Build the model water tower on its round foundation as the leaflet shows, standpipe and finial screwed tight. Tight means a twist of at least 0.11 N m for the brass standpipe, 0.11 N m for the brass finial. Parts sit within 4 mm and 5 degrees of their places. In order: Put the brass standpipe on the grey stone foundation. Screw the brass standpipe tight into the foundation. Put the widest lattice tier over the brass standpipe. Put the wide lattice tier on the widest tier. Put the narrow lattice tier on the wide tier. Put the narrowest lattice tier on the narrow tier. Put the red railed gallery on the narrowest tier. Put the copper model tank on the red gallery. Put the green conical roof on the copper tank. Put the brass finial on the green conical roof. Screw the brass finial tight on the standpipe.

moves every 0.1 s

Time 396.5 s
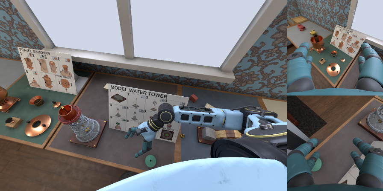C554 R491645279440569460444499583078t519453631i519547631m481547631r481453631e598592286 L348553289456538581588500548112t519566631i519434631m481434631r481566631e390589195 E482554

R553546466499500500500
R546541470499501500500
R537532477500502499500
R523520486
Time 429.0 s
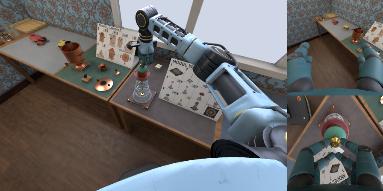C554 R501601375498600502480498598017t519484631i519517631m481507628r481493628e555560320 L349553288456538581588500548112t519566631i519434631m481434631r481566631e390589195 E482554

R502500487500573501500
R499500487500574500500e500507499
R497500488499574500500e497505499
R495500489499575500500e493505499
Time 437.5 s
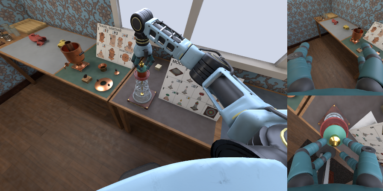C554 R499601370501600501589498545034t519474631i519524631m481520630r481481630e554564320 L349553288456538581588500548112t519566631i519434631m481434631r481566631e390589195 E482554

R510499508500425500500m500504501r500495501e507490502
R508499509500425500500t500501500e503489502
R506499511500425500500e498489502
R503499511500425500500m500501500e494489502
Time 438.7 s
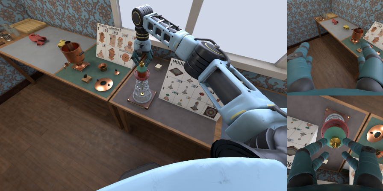C554 R497601379499600498400499502033t519476631i519525631m481524631r481476631e546555320 L349553288456538581588500548112t519566631i519434631m481434631r481566631e390589195 E482554

R490499496501424501500e488493499
R491499493501425500500
R493499491501425500500
R494500489500425500500
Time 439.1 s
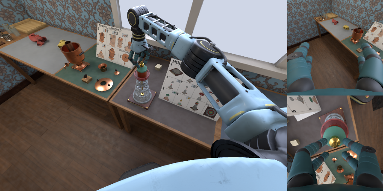C554 R493601377500600498444498417033t519476631i519525631m481524631r481476631e543554320 L349553288456538581588500548112t519566631i519434631m481434631r481566631e390589195 E482554

R497500488500425500500
R499500487500425500500
R502499487500425500500e513501501
R505499487500427500500e515500502
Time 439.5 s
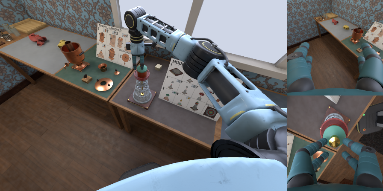C554 R492601373501600499517499402033t519476631i519525631m481524631r481476631e546555320 L349553288456538581588500548112t519566631i519434631m481434631r481566631e390589195 E482554

R505499490500445500500e511498502
R504500494499468500500
hold
hold
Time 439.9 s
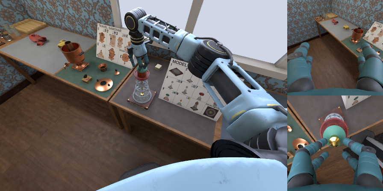C554 R493601371502600499562498422033t519476631i519525631m481524631r481476631e549555321 L349553288456538581588500548112t519566631i519434631m481434631r481566631e390589195 E482554

hold
R502499499
hold
R502499500
Rt500506500i500494500m500495500r500509501
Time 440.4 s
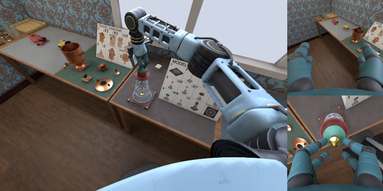C554 R493601371502600499562498422033t519476631i519525631m481524631r481476631e549554321 L349553288456538581588500548112t519566631i519434631m481434631r481566631e390589195 E482554

hold
Rm500495500r500504500
Rt500506500i500494500m500495500r500504500
Rt500501500i500495500m500495500
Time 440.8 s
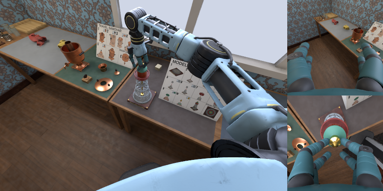C554 R493601371502600499562498422021t519482632i519519632m481518631r481483631e549554321 L349553288456538581588500548112t519566631i519434631m481434631r481566631e390589195 E482554

Rt500506498i500491497m500491497r500510497
Rt500514494i500479491m500481492r500521491
Rt500518492i500474487m500477488r500525487
R501499500500509500500t500516493i500478489m500484492r500517491
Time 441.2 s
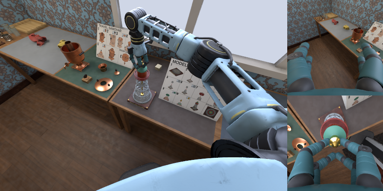C554 R493601371502600499560498420017t519483630i519516631m481507627r481496627e548554320 L349553288456538581588500548112t519566631i519434631m481434631r481566631e390589195 E482554

R499499504500532500500t500515494i500478490m500489495r500511494
R498499507501554500500t500514495i500479491m500490496r500510495
R499499510501569500500i500480491m500491496
R502499511501574501500t500513495i500480492r500509496
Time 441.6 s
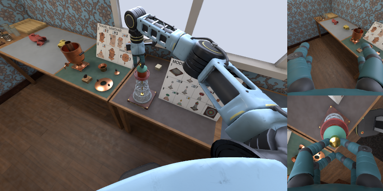C554 R492601374501600498506498400017t518483631i519516631m481507628r481496627e545555320 L349553288456538581588500548112t519566631i519434631m481434631r481566631e390589195 E482554

R504499511500575501500i500481492m500492496r500508496
R507499510500575500500t500512496i500482493m500493497e492497498
R509499508500575500500r500507497e497497500
R511499507500575500500m500494497e503498500
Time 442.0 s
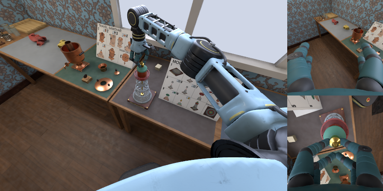C554 R493601378499600498426498432017t518483631i519517631m481507628r481495628e543554320 L349553288456538581588500548112t519566631i519434631m481434631r481566631e390589195 E482554

R513499505500576500500t500511496i500483493
R514499502500576500500m500495497r500506497
R514500499500575500500t501510497i500484494m500495498r500505498
R514499497500575500500m500496498
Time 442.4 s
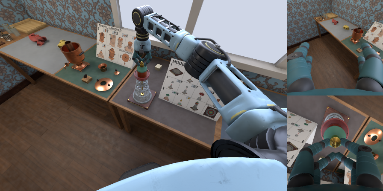C554 R497601379498600500401498514017t518483631i519517631m481508628r481495628e547555320 L349553288456538581588500548112t519566631i519434631m481434631r481566631e390589195 E482554

R513499494500575500500t501509497
R512500492500576501500t500509497i500485494r500504498e518508501
R510500490500576501500i500486494m500497499r500503498e518507500
R508500488500576501500t500508497i500486495
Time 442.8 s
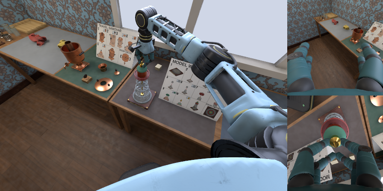C554 R500601377498600502449497586018t518483631i519517631m481508628r481495628e553558321 L349553288456538581588500548112t519566631i519434631m481434631r481566631e390589195 E482554

R505500487500575501500r500503499
R503499487499575500500
R500499487499576501500
R497500488499576501500e498507499
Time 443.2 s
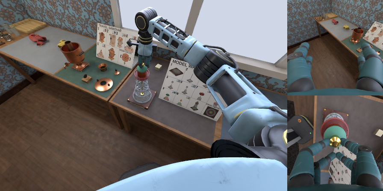C554 R501601372499600503534498594018t519483631i519517631m481508628r481495628e557562320 L349553288456538581588500548112t519566631i519434631m481434631r481566631e390589195 E482554

R495499489500576500500e495504499
R493500490500575500500
R491500492500575500500
R490500495500576501500
